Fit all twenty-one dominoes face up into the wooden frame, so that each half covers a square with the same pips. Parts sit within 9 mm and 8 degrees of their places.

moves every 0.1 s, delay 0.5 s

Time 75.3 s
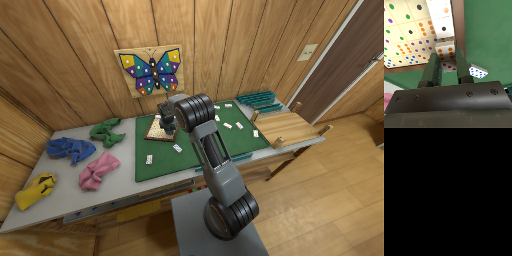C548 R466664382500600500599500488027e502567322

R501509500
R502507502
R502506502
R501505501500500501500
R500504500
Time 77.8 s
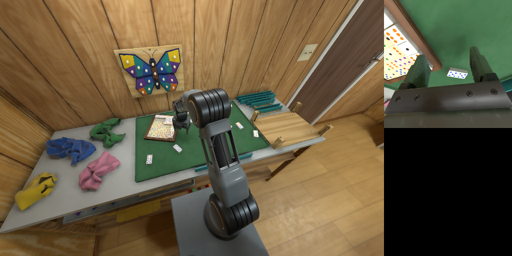C548 R492661384499600500591501459071e515560320

R561500502500521499500
R561500503500521499500
R562500503500521499500
R562500503500521500500
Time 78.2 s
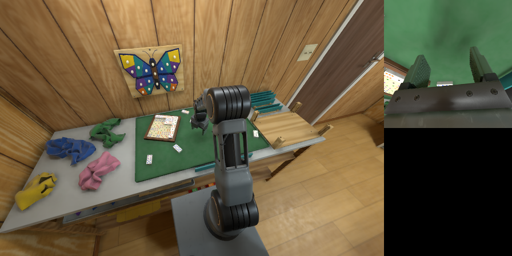C548 R519661385499600500573501432071e527557319

R561500502500521500500
R561500503500521499500
R562500503500521499500
R562501503500521499500
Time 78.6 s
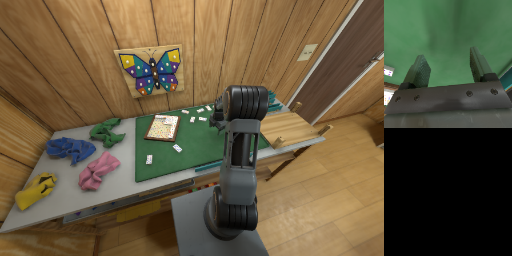C548 R546661386500600500548500412071e538558320

R560502502500520500500
R555505503500518500500
R549507503500516499500
R539508502500513499500
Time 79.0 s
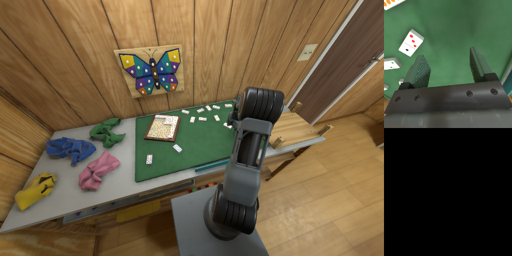C548 R570661387499600500521500402071e547560321

R528509501500510500500
R518508501500506500500
R510506501500503499500
hold
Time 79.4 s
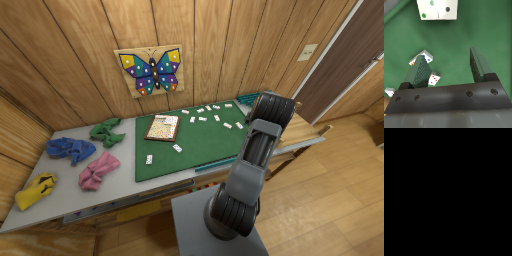C548 R597663388499600500489500401071e562569324

hold
hold
R500500500
R500501500500500500496
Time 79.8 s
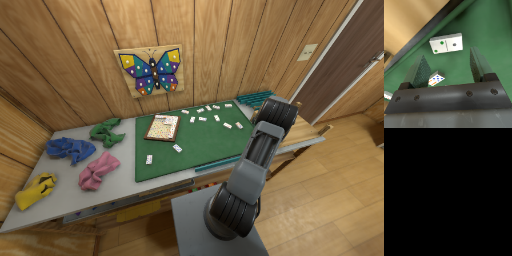C548 R606667388499600500479499402071e567574325

R501507500500501500500
R501513500
R500513500
R500510500
R500507500
R500504500500500500482
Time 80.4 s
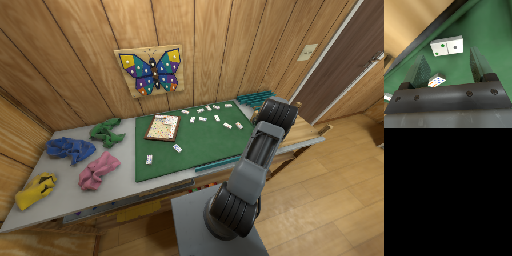C548 R607667388500600500478500402071e567574326

hold
hold
hold
R500499500
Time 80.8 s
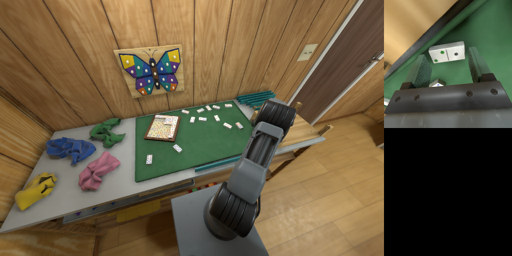C548 R607673388500600500477500403067e568577327

R500492500
R498484500501499500490
R491478501500497500500
R482475502500495500500
R469476502500490500500
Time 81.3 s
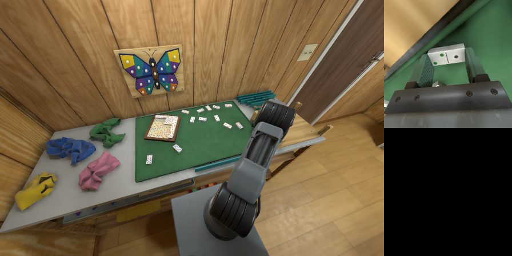C548 R607673388500600500477499403056e568577327

R457480503500486500500
R445488505500483500500
R437496505499480501500
R434500505499479501500
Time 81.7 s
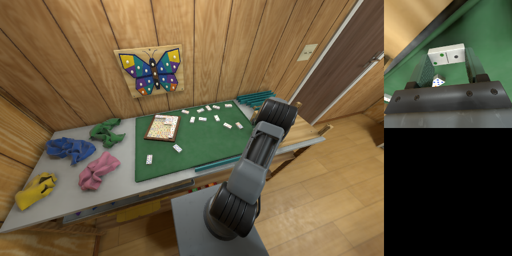C548 R604666389500600500481500402056e565572325

R434500505500479500500
R434500505500479500500
R434500505500479501500
R434500506500479501500
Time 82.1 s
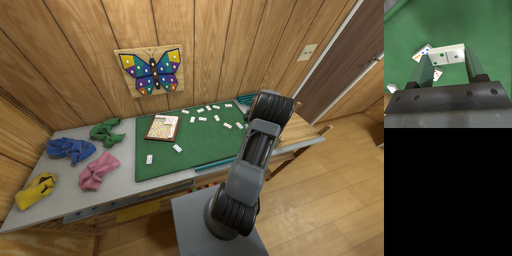C548 R584659390500600500503500400056e553564323

R434500506500479501500
R434500505500479500500
R434500505500479500500
R435500506500479501500
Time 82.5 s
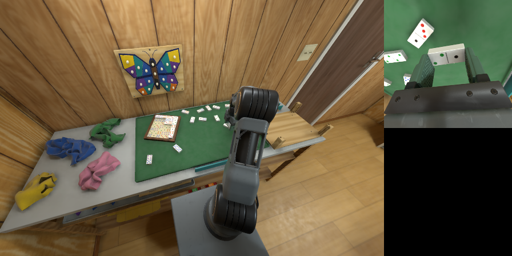C548 R555659392500600500535500406056e540560323

R435500506500479501500
R434500506500479501500
R434500505500479500500
R434501506500479500500
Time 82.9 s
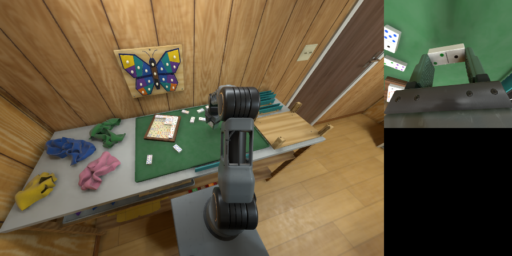C548 R525659394500600500563499422056e528561324

R435503506500479501500
R440505505500481501500
R448507504500483501500
R459508504500487500500
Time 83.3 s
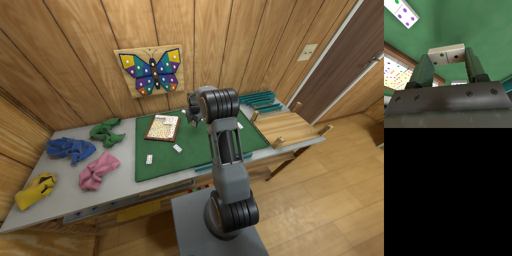C548 R500659396500600499582500443056e519564326

R470509503500491500500
R481508502500494501500
R490506501500496501500
R496503501
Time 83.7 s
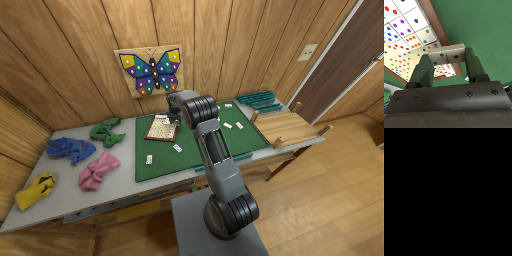C548 R469660399500600499597500474056e503576330

hold
hold
hold
R501504500501500500500
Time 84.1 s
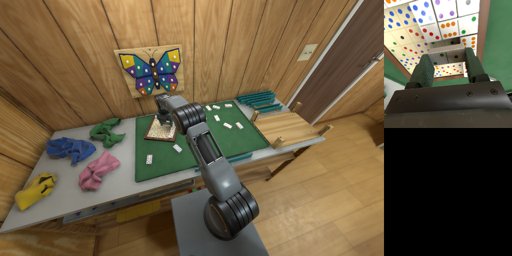C548 R457664400500600499599500487056e497583332

R502508500
R502508501
R502507502
R502505501
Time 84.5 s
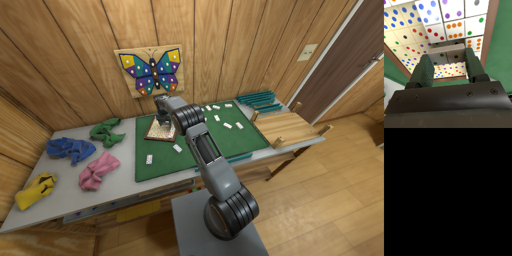C548 R457664400499600499599500488056e497583332

R501503501
hold
R500501500500500499511
hold
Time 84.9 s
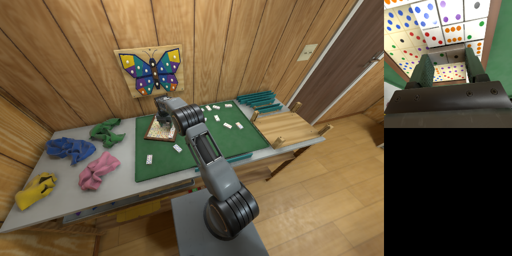C548 R457667400500600500599500488056e497584332

hold
hold
hold
hold
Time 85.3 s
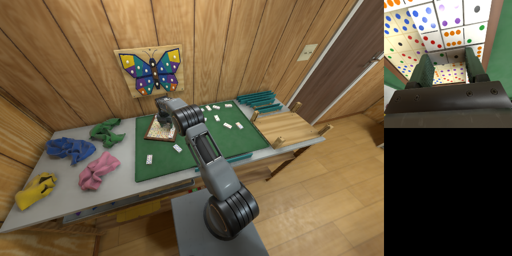C548 R458669400500600500599500488056e497585333

R500499500
R500495500
R501490499500501500504
R504487495501503500500
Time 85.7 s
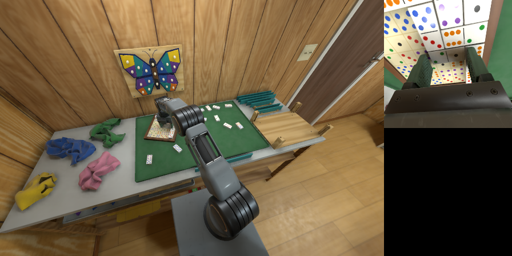C548 R458669400500600500599500488067e497585333

R507487489503505500500
R511491480504509500500
R516496473506513499500
R520498466507517498500
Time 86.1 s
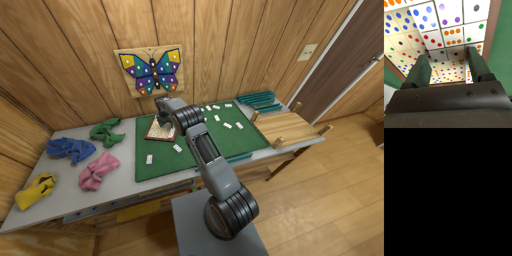C548 R458667400500600500599500488071e497585332

R523498461508519497500
R524499459508520496500
R524501459508520495500
R523503462507518495500
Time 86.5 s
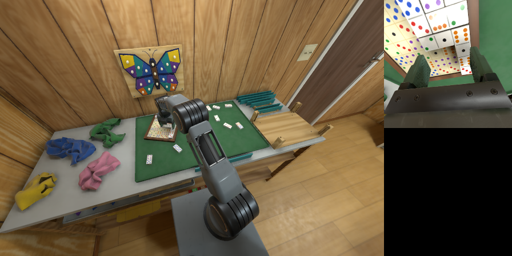C548 R463663392501600506597500474071e500572325

R520504467505516495500
R516505474504513496500
R511506481503510497500
R507506488502506498500
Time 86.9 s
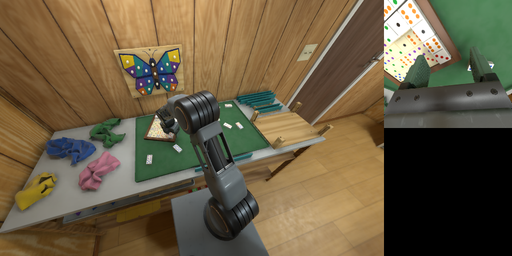C548 R471662377509598516587500450071e504561315

R504504493501503499500
R502502497500502499500
hold
hold
